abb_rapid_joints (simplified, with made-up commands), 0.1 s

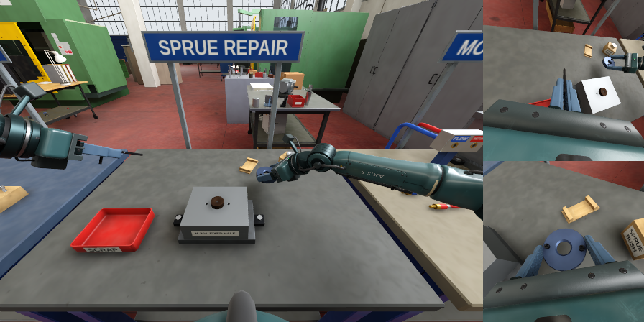R joints 84 46 -94 98 -100 33 7, 582 -95 71, 50 57 -65, 75 -66 0, 79. L joints 105 91 -83 125 -82 57 17, 443 305 241, 67 -40 -63, -40 -91 14, 4. Torso joints 376. Base. Head 0 34. Camera 118 0 441, 82 0 -57, 0 -100 0
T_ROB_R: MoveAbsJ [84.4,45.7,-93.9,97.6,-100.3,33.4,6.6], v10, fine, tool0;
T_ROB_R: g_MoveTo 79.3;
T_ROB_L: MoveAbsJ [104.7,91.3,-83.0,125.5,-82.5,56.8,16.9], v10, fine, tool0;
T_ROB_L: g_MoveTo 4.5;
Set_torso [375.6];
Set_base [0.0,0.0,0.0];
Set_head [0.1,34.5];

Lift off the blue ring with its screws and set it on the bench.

T_ROB_R: MoveAbsJ [81.1,45.2,-94.6,96.6,-102.6,30.6,6.2], v200, fine, tool0;
T_ROB_R: g_MoveTo 69.4;
T_ROB_L: MoveAbsJ [104.7,91.5,-83.0,125.6,-82.4,56.8,16.8], v10, fine, tool0;
T_ROB_L: g_MoveTo 0.0;
Set_base [0.0,0.1,0.0];
Set_head [0.2,34.4];
